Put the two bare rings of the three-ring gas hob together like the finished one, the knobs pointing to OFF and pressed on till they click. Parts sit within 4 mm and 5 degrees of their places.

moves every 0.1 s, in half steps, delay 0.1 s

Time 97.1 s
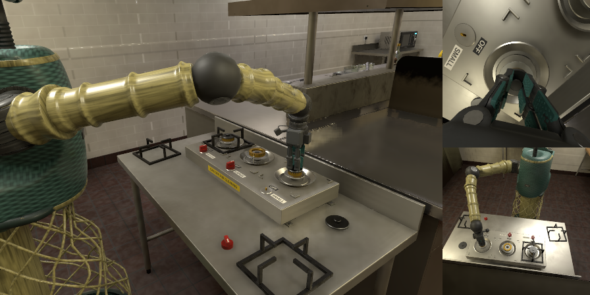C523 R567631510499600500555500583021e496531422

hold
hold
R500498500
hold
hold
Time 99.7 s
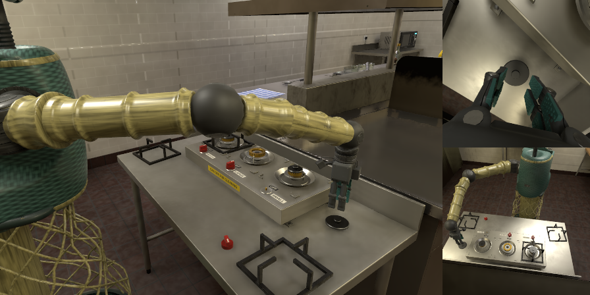C523 R594645463499600500555500583046e496545404

R500540500
R499518503
R496506502
hold
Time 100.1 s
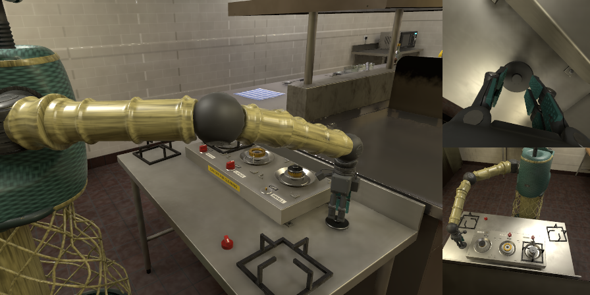C523 R594652463500600500555500583046e497550406

hold
hold
R502516504
R502532504
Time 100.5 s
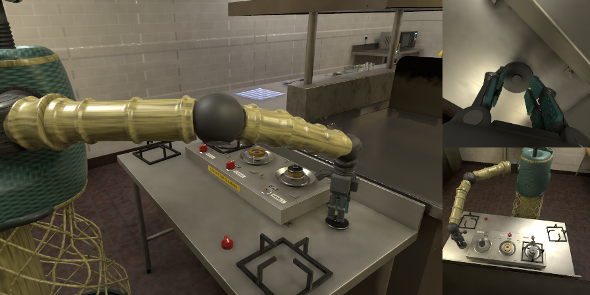C523 R594653463500600500555500583046e497550406

R500534504
R500520500
R497508499
hold
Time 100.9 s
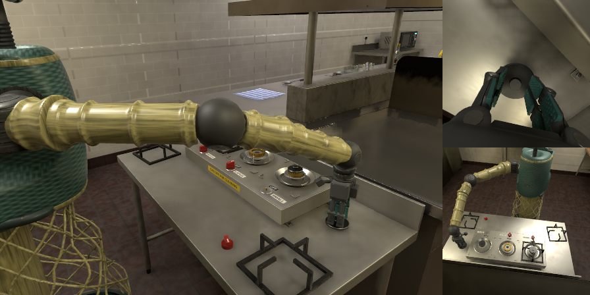C523 R594659463500600500555500583046e498554408

hold
R501500502500500500463
hold
hold
